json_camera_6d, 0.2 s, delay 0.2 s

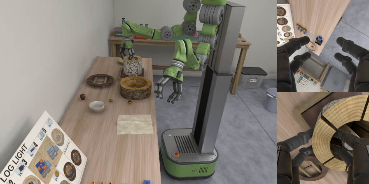R -93 -275 1839, -3 88 48, 86 26 -43, 28, tips 19 -22 145, 18 22 145, -18 23 146, -18 -22 146. L 127 28 1057, -34 94 -5, 84 33 43, 51, tips 18 33 147, 18 -33 147, -18 -33 147, -18 33 147. Base. Camera 779, 3 -88 -48
{"right": {"position": [-0.093, -0.275, 1.839], "rotation": [0.506, -0.399, 0.765, 0.862, 0.263, -0.433], "gripper": 0.028, "thumb": [0.019, -0.022, 0.145], "index": [0.018, 0.022, 0.145], "middle": [-0.018, 0.023, 0.146], "ring": [-0.018, -0.022, 0.146]}, "left": {"position": [0.127, 0.028, 1.057], "rotation": [-0.418, -0.106, 0.902, 0.841, 0.332, 0.428], "gripper": 0.051, "thumb": [0.018, 0.033, 0.147], "index": [0.018, -0.033, 0.147], "middle": [-0.018, -0.033, 0.147], "ring": [-0.018, 0.033, 0.147]}, "base": [0.000, 0.000, 0.000]}

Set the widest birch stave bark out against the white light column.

{"right": {"position": [-0.093, -0.274, 1.839], "rotation": [0.506, -0.399, 0.764, 0.862, 0.262, -0.434], "gripper": 0.033, "thumb": [0.019, -0.025, 0.146], "index": [0.018, 0.024, 0.145], "middle": [-0.018, 0.024, 0.146], "ring": [-0.018, -0.025, 0.146]}, "left": {"position": [0.127, 0.028, 1.057], "rotation": [-0.417, -0.106, 0.903, 0.841, 0.331, 0.428], "gripper": 0.051, "thumb": [0.018, 0.033, 0.147], "index": [0.018, -0.033, 0.147], "middle": [-0.018, -0.033, 0.147], "ring": [-0.018, 0.033, 0.147]}, "base": [0.000, 0.000, 0.000]}
